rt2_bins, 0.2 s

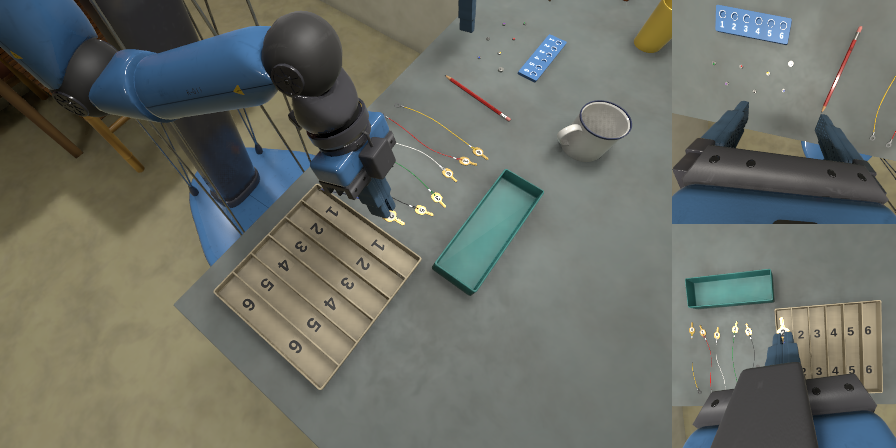R 501 -93 176, 46 2 -89, 5 -100 0, 3. L 407 418 120, 22 11 -97, -4 -99 -12, 94. Camera 598 -304 625, -26 31 -91, 80 59 -3

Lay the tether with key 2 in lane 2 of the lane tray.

0 131 110 128 128 128 128 255 128 128 128 128 128 128 0
